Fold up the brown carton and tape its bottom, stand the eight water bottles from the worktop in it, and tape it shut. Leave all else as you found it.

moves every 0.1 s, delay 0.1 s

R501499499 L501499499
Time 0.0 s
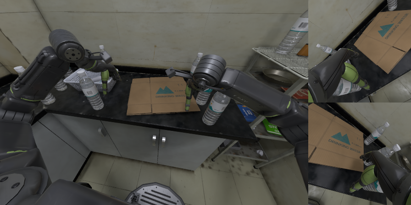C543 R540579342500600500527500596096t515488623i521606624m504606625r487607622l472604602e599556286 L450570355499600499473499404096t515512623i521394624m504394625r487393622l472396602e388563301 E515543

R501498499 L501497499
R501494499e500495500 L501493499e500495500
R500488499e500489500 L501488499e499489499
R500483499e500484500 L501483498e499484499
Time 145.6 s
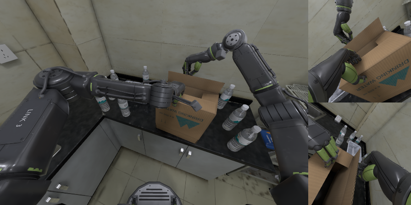C545 R546571371487599509418484555000t512542622i521550625m504551626r488551622l473552609e602566297 L529586344518593531454536419053t515489624i521419625m504423623r487419621l473417609e432544314 E500545

R506505483501504502500 Lt500497500m500501503
R507507482500504502500 Li500501500r500505500l500505500
R507509482500504502500 Lt501489500i499505500m500498502r500507500l500507500
R507510483500504501500 Lt501481498i499508499m500499501r500506500
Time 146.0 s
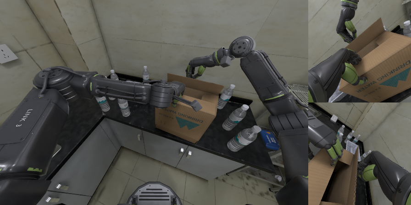C545 R549572365484598513423479560000t512543622i521553626m504551626r488551622l473552609e609569291 L529586344518593531454536419054t515493624i521420625m504427623r487421622l472420609e432544314 E500545

R507511483500504501500 Lt501474497i500510499m500500501
R508512484500504501500 Lt501478497i500506499
R509514484500503501500e516504479 Lt501484499i500504500m500500502
R509515485499503501500t499500500 Lt500489500i500502500m500500502
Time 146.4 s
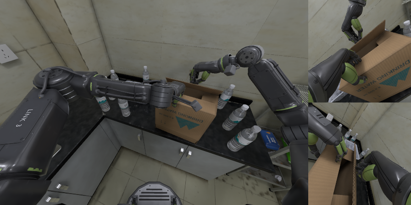C545 R552575360483597517428476565000t512543622i522555627m504551626r488551622l473552609e616571283 L529586344518593531454536419051t515489624i521423625m504424623r487426622l472424609e432544315 E500545

R508516486499503501500 Lt500493500i500501500m500500502
R506516488500503501500i499493498 Lt500495500m500500502
R503518489t500509497i499489496m501496498r500499499 Lt500497500i500499500m500500502
R501518491t503523488i498481491m501491495r500497498l500499500 Lt500498500m500500502
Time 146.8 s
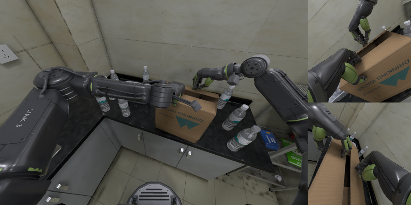C545 R555580355481596520432473568000t512544621i521553626m504551626r488550622l473552609e620573276 L529586344518593531454536419051t515488625i521422625m504423624r487426622l472424609e432545315 E500545

R499515494t507536478i497474486m501487493r500495497l500498499
R499512496m501486492 Lt500499500m500500502
Li500499500
Rt508531479 Lt500499500
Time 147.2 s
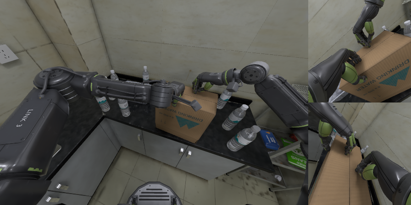C545 R555582354482596520432473568000t512550620i521545623m508555626r488546619l473550608e621574274 L528586345518593531454536419052t515489625i521421625m504423624r487426622l472424609e432545315 E500545

R497510498i498482490
Rt508530480 Lm500499502
R498509499 Lt500500499
R499506499t507523486i499486493m496485494r500501501l500501500 L499505500t500502500i500497500m500497502r500496500l500497501
